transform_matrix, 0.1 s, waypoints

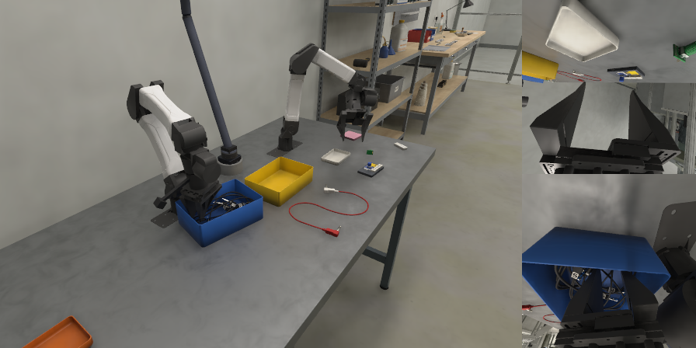R 176 -335 893, 1 16 -99, -100 -10 -3, 32. L 334 390 933, 44 -64 -63, 81 59 -3, 75. Camera 826 -844 1474, -55 69 -48, 79 62 -1
right matrix: 0.098 -0.995 0.011 0.176 -0.983 -0.095 0.156 -0.335 -0.154 -0.026 -0.988 0.893; gripper: 0.032
left matrix: -0.385 0.810 0.442 0.334 0.497 0.585 -0.641 0.390 -0.778 -0.027 -0.628 0.933; gripper: 0.075

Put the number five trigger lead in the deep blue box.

right matrix: 0.090 -0.996 0.005 0.184 -0.983 -0.088 0.159 -0.329 -0.158 -0.019 -0.987 0.913; gripper: 0.071
left matrix: -0.387 0.810 0.442 0.334 0.494 0.586 -0.642 0.390 -0.779 -0.030 -0.626 0.933
